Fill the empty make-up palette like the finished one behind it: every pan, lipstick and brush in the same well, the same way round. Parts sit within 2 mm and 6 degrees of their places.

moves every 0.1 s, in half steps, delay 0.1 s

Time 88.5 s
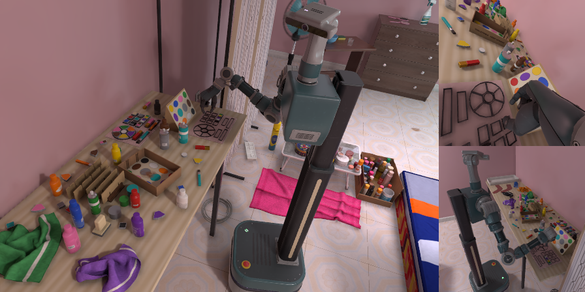C538 R502720613500600500413501450016t515525624i515569625m507543574r490540566l479539560e589706601

R449466416499432503500
R450466413499434503500e422458530
R453464410500434500500e422446537
R454466406500434500500e416438534
R456472399498434501500e409446511
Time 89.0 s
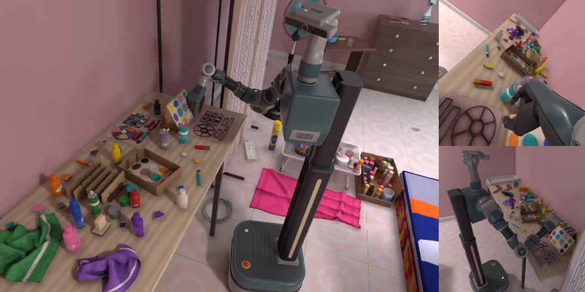C538 R489712592500600501456501410016t515525624i515569625m507544574r490540566l479539560e569697608

R460480393498438501500e408452497
R463488390498440501500e410458482
R470502390498446501500e417472466
R475516388498450501500e427480457
R484526387500456500500e436494446
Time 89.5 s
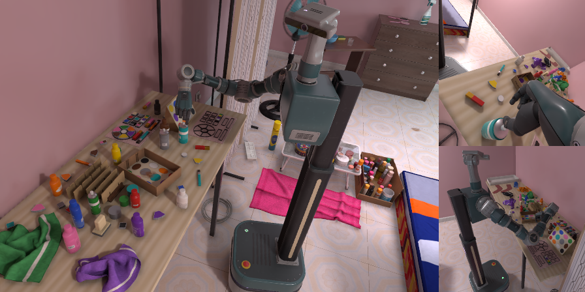C538 R478708566500600500509500400016t515525624i515569625m507543574r490540566l479539560e546685607

R488528388501462502500e443502437
R494528386499466503500
R498526385498470501500
R504526385500474500500
R508526386500480500500
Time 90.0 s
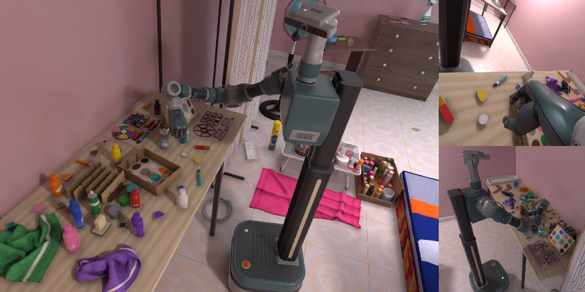C538 R475715538500600500542500409016t515525624i515569625m507544574r490540566l479539560e532685590

R513524386501484502500
R515524387501486502500
R517526391498488501500e476500441
R517532399498490501500e473484456
R514538415500494500500e478484465
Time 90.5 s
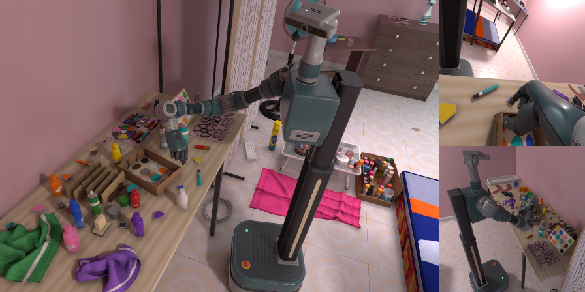C538 R477722509500600500555500417016t515525624i515569625m507544574r490540566l479539560e525688573

R513544430501494502500e489496460
R510546448
R509544463498498501500
R506536479
R503524491
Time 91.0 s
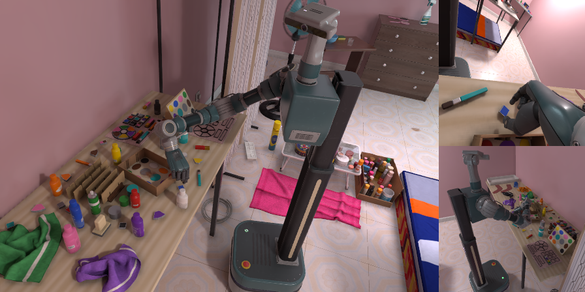C538 R480733493500600500559500419016t515525624i515569625m507544574r490540566l479539560e523687563

R503514497
hold
R502502499
hold
hold
hold
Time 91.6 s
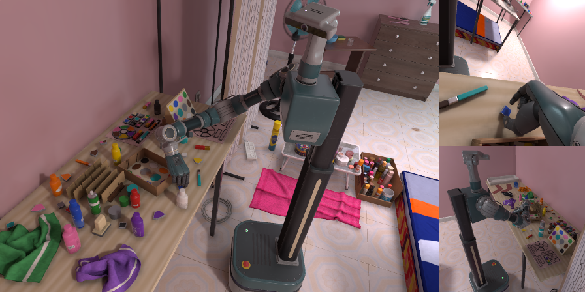C538 R480737492500600500559500419016t515525624i515569625m507544574r490540566l479539560e523688562

hold
hold
hold
R502500499
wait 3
R501500497500506500500
R501502497500516500500
R501504497500526500500
R501504496501528502500
R501506496500522500500
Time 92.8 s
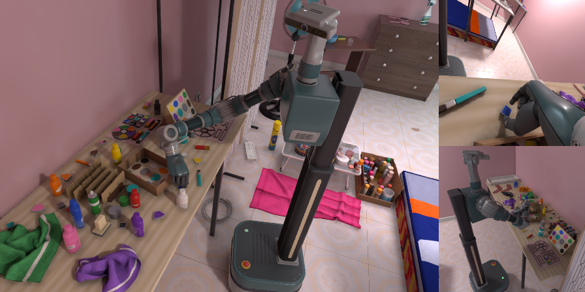C538 R480737492500600500551500414016t515525624i515569625m507544574r490540566l479539560e525690564

R501510497
R501512497
R501512497
R501512497
R502512499
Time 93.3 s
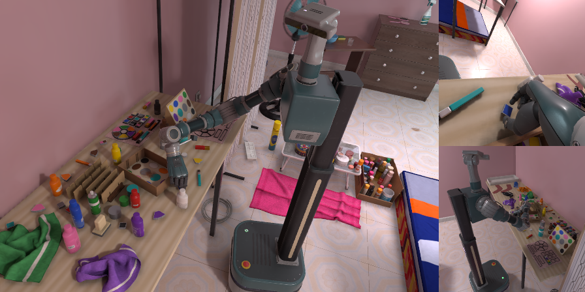C538 R480740491500600500542500409016t515525624i515569625m507544574r490540566l479539560e527692565

R504512499
R502510499
R501510497
R502500499
Rt500505499i501495499m500500498r500500499l500500499
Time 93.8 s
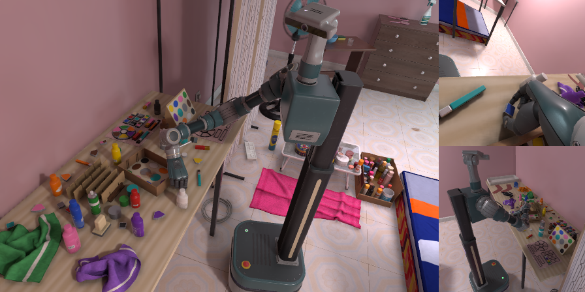C538 R480742491500600499542499409016t515525624i515568625m507544574r490540566l479539560e527692564

Rt500506499i501494499m500500497r500500497l500500497
R501500497m500500497l501500497
Rt500504500i500496500m500500497r500500497
Rm500500497r500500497l501501498
Rt500501500i500499500m500500497l500500498
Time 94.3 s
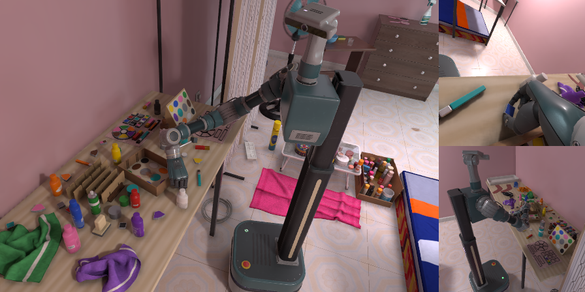C538 R480742491500600500542499409011t515528623i516565625m507544571r490540563l479539557e527693564

R501498497t500504499i500497499m500500497r500501498l500500498
Ri501496499m500500497r500501498l500501498
R501496497t501506499i501495499
Rm500501498r500501498
R502498499l500501499
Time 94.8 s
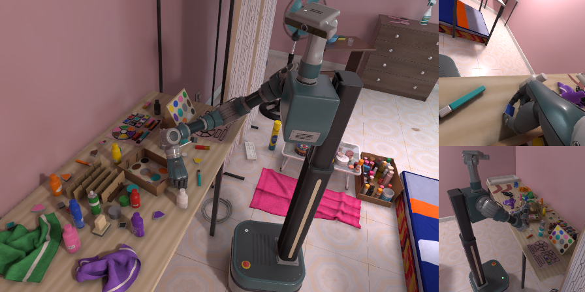C538 R480742491500600500542500409010t515529624i516564625m507544566r490541559l479540554e527692564

Ri500494499
Rt500505499r499501499
hold
hold
R502484499
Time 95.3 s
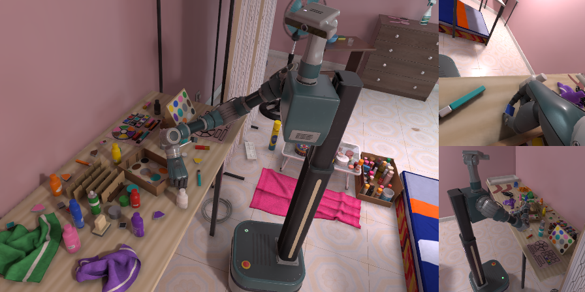C538 R480742491500600500542500409010t515529624i515564625m507545565r490542558l478541553e527692565

R501468502
R503450514501504502500
R506442530502510499500
R509434552500518500500
R513436571500522500500
